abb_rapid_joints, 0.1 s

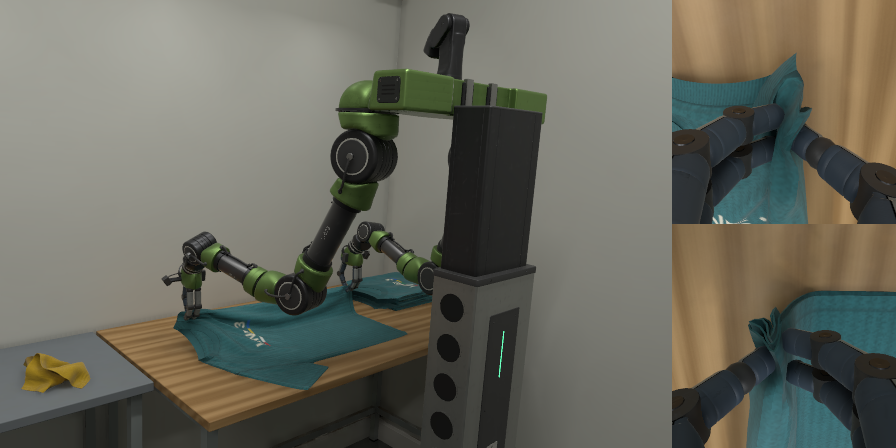R joints 7 10 100 9 -66 168, 605 -264 901, 9 1 -100, -99 -9 -9, 2, tips 0 -13 145, 12 6 146, -12 7 146. L joints 17 19 88 21 -66 152, 644 348 900, 8 -2 -100, 98 -17 9, 0, tips 0 9 145, 12 -8 146, -12 -9 146. Torso joints 660. Base. Camera -807 1124 1449, 72 -67 -16, -67 -74 5
T_ROB_R: MoveAbsJ [6.7,9.8,100.0,9.1,-65.5,167.6], vmax, fine, tool0;
T_ROB_R: g_MoveTo 2.1;
T_ROB_R: Set_thumb [0.0,-12.7,145.1];
T_ROB_R: Set_index [11.5,6.4,146.2];
T_ROB_R: Set_middle [-11.5,6.8,146.3];
T_ROB_L: MoveAbsJ [16.9,18.5,87.8,20.6,-66.0,151.7], vmax, fine, tool0;
T_ROB_L: g_MoveTo 0.0;
T_ROB_L: Set_thumb [0.0,8.5,145.2];
T_ROB_L: Set_index [11.5,-8.4,146.3];
T_ROB_L: Set_middle [-11.5,-8.7,146.2];
Set_torso [659.7];
Set_base [0.0,0.0,0.0];

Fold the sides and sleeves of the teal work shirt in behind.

T_ROB_R: MoveAbsJ [6.5,12.7,92.7,9.4,-61.6,167.1], vmax, fine, tool0;
T_ROB_R: g_MoveTo 0.0;
T_ROB_R: Set_thumb [0.0,19.0,126.3];
T_ROB_R: Set_index [11.5,-18.0,133.0];
T_ROB_R: Set_middle [-11.5,-18.0,132.5];
T_ROB_L: MoveAbsJ [15.9,22.6,78.5,20.6,-61.2,150.7], vmax, fine, tool0;
T_ROB_L: g_MoveTo 0.5;
T_ROB_L: Set_thumb [0.0,-22.3,125.2];
T_ROB_L: Set_index [11.5,16.0,132.6];
T_ROB_L: Set_middle [-11.5,16.0,132.9];
